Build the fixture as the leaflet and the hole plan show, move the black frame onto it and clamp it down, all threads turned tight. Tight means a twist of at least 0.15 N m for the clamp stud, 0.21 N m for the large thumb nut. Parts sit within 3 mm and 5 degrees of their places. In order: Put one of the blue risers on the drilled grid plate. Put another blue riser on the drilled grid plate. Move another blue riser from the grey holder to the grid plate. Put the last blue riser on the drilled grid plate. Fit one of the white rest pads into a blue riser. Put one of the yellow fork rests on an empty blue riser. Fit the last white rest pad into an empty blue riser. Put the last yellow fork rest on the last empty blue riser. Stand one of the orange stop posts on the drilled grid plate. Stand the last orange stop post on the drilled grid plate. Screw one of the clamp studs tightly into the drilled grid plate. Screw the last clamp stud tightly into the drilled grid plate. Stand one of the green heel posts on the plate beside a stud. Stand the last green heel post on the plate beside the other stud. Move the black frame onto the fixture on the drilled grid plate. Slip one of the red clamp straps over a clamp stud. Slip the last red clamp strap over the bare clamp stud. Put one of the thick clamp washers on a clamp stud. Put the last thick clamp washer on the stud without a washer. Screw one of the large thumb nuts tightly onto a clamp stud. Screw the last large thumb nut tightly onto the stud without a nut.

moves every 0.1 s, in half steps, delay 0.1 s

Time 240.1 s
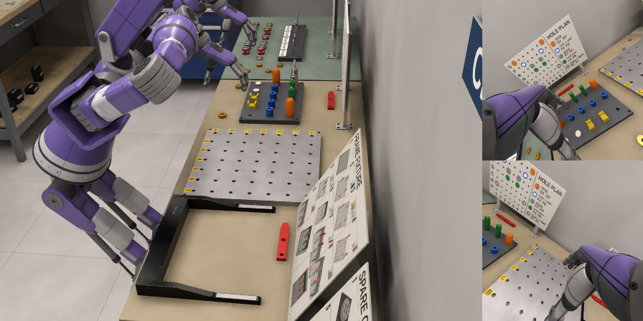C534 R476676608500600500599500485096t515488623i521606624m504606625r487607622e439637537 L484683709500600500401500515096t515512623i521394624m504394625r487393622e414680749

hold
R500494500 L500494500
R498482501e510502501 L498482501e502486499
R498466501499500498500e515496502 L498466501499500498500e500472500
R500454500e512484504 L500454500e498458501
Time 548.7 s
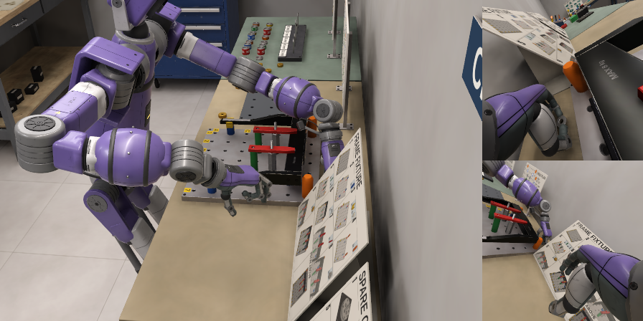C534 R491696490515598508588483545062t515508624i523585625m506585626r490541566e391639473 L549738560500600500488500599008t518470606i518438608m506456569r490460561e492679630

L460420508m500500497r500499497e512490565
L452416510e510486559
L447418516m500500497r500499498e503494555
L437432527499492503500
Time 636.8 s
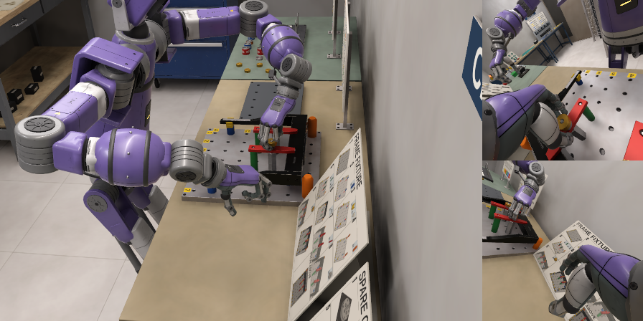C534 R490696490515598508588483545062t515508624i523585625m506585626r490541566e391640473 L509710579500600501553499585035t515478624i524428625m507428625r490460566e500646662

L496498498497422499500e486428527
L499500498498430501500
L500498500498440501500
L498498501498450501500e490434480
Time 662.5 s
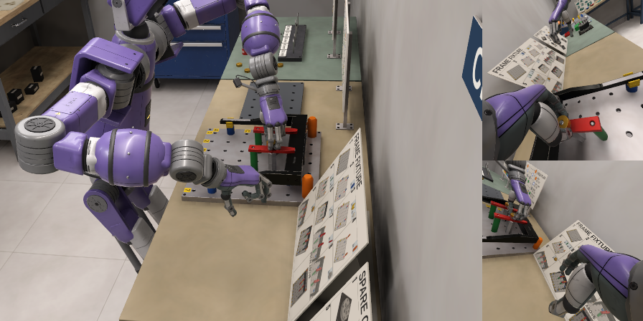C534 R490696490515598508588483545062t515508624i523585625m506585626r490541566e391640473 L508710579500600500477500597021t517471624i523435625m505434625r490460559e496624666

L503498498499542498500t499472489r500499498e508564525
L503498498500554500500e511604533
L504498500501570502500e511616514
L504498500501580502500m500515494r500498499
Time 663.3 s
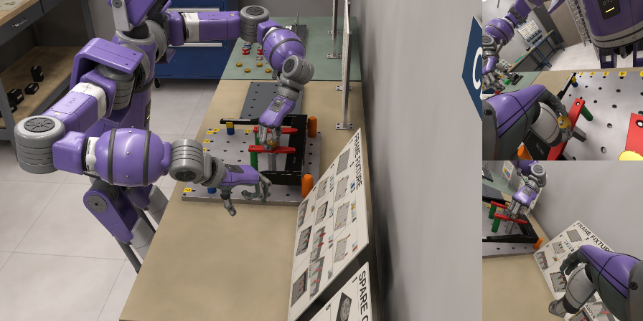C534 R490696490515598508588483545062t515508624i523585625m506585626r490541566e390640473 L508711579501600500576500565022t517471624i524435625m506434625r490457556e500649660

L501498497501608502500e506502391
L501498497503608501500e500490392
L500498496502610499500e492484399
L500498496502598499500
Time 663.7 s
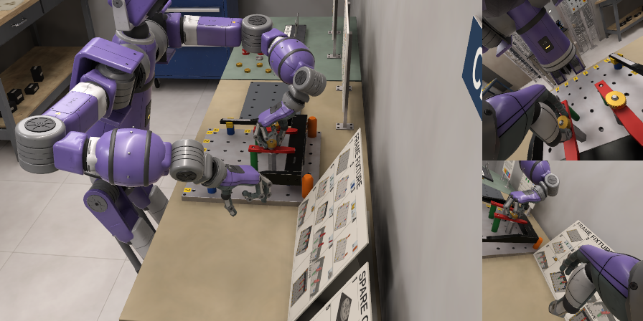C534 R491696490515599508588483545062t515508624i523585625m506585626r490541566e391640473 L509711579500600499600500490022t515471624i524435625m506434625r490457556e501650639

L498498497502558499500
hold
hold
hold
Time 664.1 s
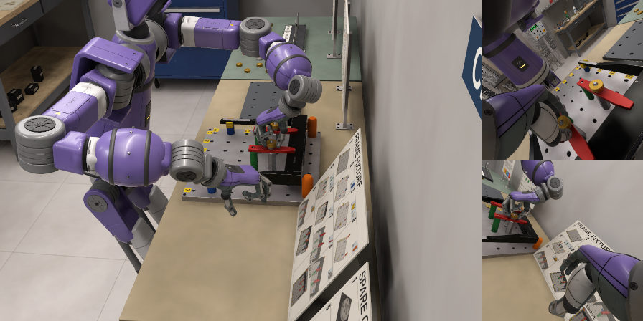C534 R491696490515599508588483545062t515508624i523585625m506585626r490541566e391640473 L509711579500600499590500456022t515471624i524435625m506434625r490457556e500649629

Lt499479493i499509498m500511496
Lt499494498i500503499m500503499
Lt500501500i500499500m500499500
Lt500501500i500499500m500499500
L499500498502496499500t499501500i499498500m500498500
L499500498502486499500t499502500i499498500m500498500
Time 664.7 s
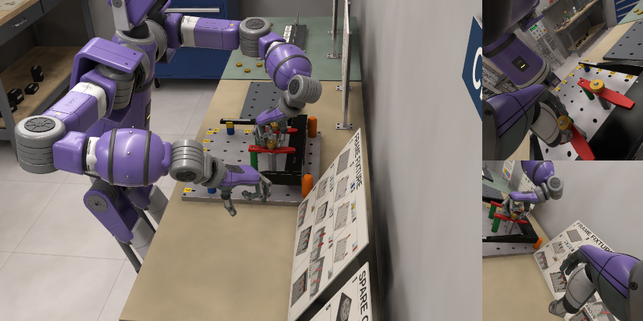C534 R490696490515598508588483545062t515508624i523585625m506585626r490541566e391640473 L509710579500600500590500456026t516474624i524433625m506432626r490457556e500649629

L500500500500450500500t499505500i499495500m500495500r500501502e505500532
L501500502500414500500t499506500i500494500m500497500r500502506
L500500504500396500500t500503500i500496500r500503506e509504588
L499500503498390501500i501500500r500502507
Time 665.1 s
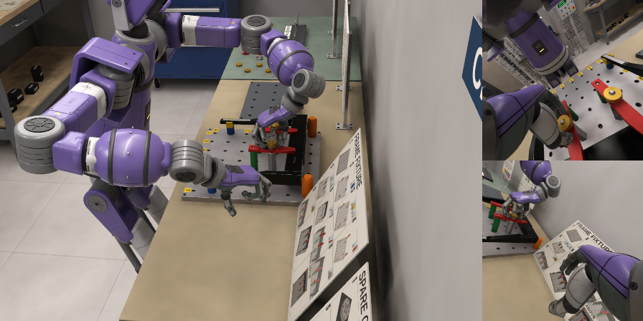C534 R490696490515598508588483545062t515508624i523585625m506585626r490541566e390640473 L509711578501600500600499500036t515479624i523428625m506428626r490458559e501649635

L499498503498392501500r500501505e498494604
L499500503498390501500i500501500
L501500502498392501500r500500502e484478597
L500498500498396501500
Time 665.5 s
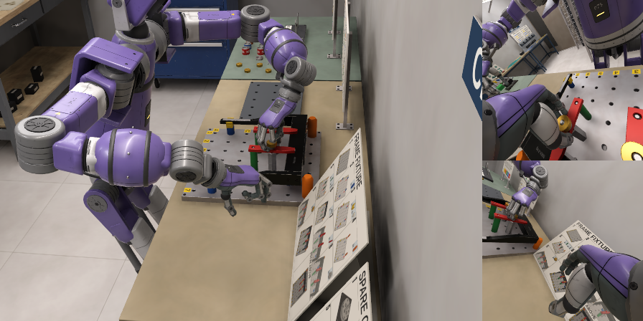C534 R490696490515598508588483545062t515508624i523585625m506585626r490541566e391640473 L509711579501600501569499573035t515479624i524428625m506428626r490460565e501648657

L498498501498408501500e484446554
L498500501498424501500
L500500500499432498500e490426506
L500500500499440498500
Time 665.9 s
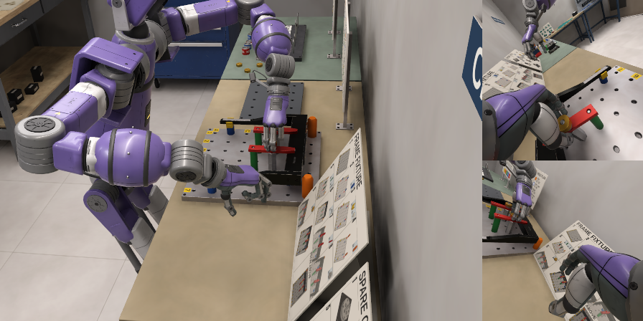C534 R490696490515598508588483545062t515508624i523585625m506585626r490541566e391640473 L509711579500600501510499599035t515479624i523428625m506428626r490460566e497637669

L497498502498448501500e492442486
L496500500499452503500e497490502
L497500499500452500500e502534518
L500502500500440500500e505576527
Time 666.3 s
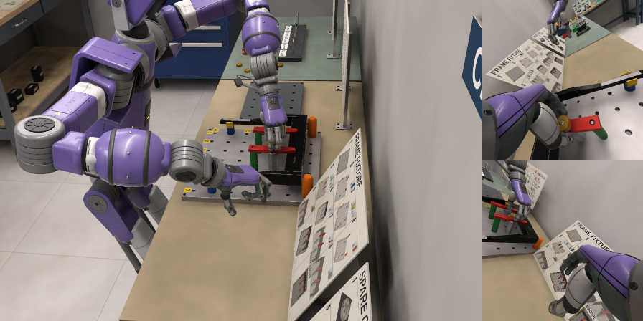C534 R490696490515598508588483545062t515508624i523585625m506585626r490541566e391640473 L508711579500600501472499596035t515479624i523428625m506428626r490460566e496627668

L502500499500416500500
L504498500499396498500
L502496496501392497500
L501500497501394497500
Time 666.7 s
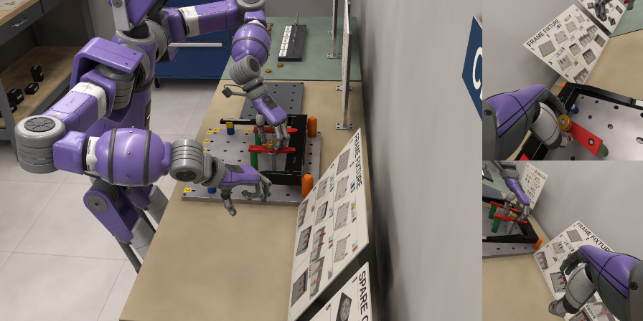C534 R490696490515598508588483545062t515508624i523585625m506585626r490541566e391640473 L508711579499600500419499559035t515479624i523428625m506428626r490460566e498641668

L499500498502394499500e517518401
L500500500502390499500e511510392
L499500498502392499500e505510396
L497502499503414501500e499498418
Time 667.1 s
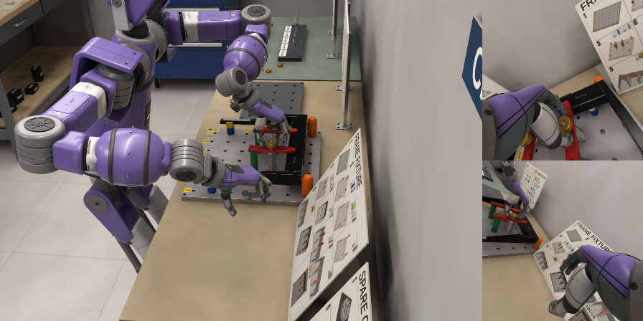C534 R490696490515599508588483545062t515508624i523585625m506585626r490541566e391640473 L509710579500600499402500482035t515479624i523428625m506428626r490460566e502646649

L497500499503454501500
L500500500
hold
hold
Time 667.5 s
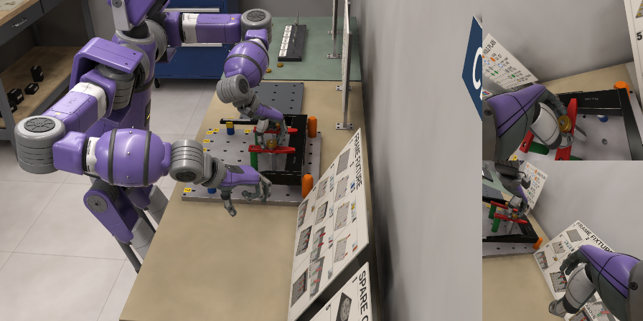C534 R490696490515598508588483545062t515508624i523585625m506585626r490541566e391640473 L508710579500600499411500454035t515479624i523428625m506428626r490460566e501646638

hold
Lt500498500i500502500m500503500
Lt500495500i500504500m500506500
Li500504500
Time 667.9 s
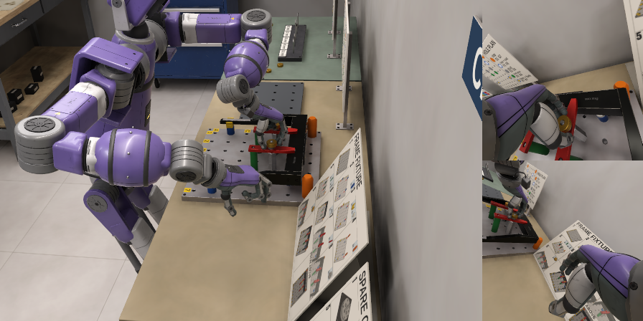C534 R490696490515598508588483545062t515508624i523585625m506585626r490541566e391640473 L508710579500600500411500454034t515478624i523429625m506430626r490460566e501646638

L500500500500502500500t500496500i500504500m500506500
L500500500500508500500t500496500i500504500m500501499
L500500500500518500500t500501500i500505500
L500500500500552500500t500495499i500502500m500504499e502480538
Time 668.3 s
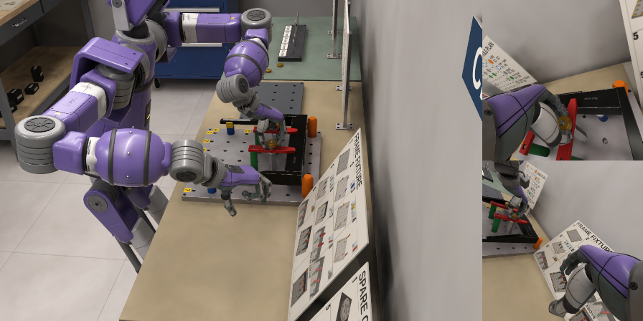C534 R491696490515598508588483545062t515508624i523585625m506585626r490541566e391640473 L508710579500600500409500458026t515474625i524433626m506434626r490460566e502645639

L501500502500586500500t501484496i499507498m500510497r500500498
L499500503500604500500t502475491i499510496m499514495r500500497e494470590
L499500503500606500500t502472490i498512496m499514494
L499500503498610501500t501470489i498513496m499515494r500500497e481476599
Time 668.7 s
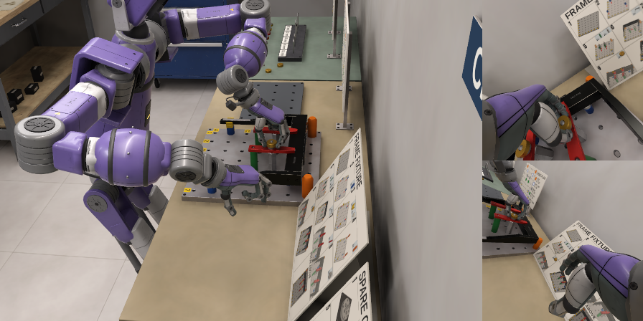C534 R490696490516598508588483545062t515508624i523585625m506585626r490541566e390640473 L508711579500600501402500520022t517472624i524435625m506435625r490460564e501641651

L501500502498608501500t501470488i498514495m500516493r500500497
L501500502500602500500t500470488e480468559
L499500503499598503500r500500497e484444524
L500500500499580503500
